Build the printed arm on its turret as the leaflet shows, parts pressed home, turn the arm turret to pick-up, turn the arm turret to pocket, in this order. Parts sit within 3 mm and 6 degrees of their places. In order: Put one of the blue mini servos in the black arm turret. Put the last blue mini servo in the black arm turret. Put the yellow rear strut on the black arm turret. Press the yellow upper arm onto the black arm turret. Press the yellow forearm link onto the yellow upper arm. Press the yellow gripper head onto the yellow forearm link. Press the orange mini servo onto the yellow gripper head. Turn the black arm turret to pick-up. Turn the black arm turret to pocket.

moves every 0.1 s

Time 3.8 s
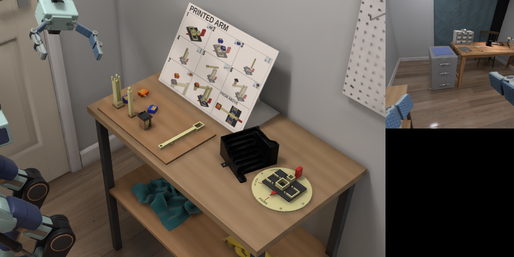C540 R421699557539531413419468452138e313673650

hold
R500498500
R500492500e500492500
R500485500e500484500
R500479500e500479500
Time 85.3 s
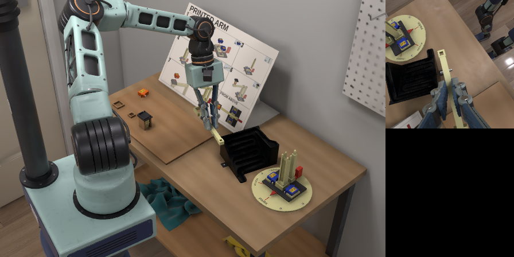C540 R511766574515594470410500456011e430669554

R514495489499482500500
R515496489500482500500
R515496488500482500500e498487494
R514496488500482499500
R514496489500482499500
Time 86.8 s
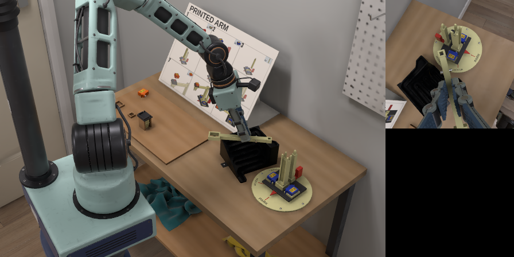C540 R534760555534594498493500400011e447637537

R514497488500482500500e538474471
R513496489500482501500e538476469
R513496489500482501500e539479467
R514497488500481501500e541481464
R513497488500481501500e542484459
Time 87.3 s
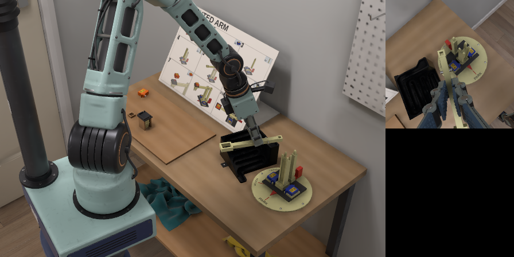C540 R542759549532594509527500404011e468625521

R513497489501482501500e542487456
R513496490501483500500e539491456
R513497490501483500500e536494457
R513497489501484501500e533498457
R514498488500485501500e532501456
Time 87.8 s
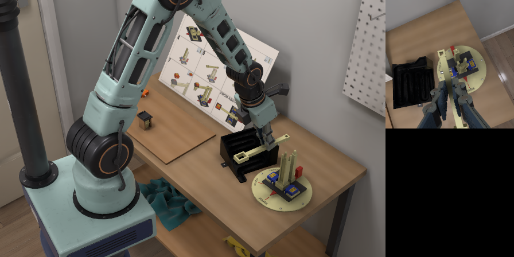C540 R549757543528594519557500418011e488621498

R514500489500488500500e529504461
R509507492501493500500e523507477
R504512496501497501500
hold
R500503500
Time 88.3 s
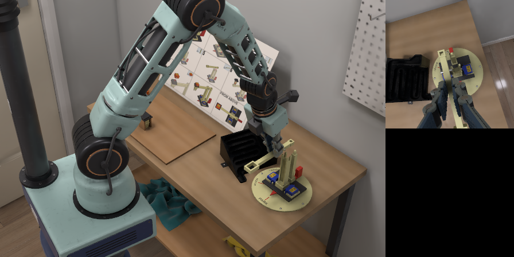C540 R553760540525594523566501425011e498623488

hold
hold
R505500495500500499500
R509500490e506502489
R508501491
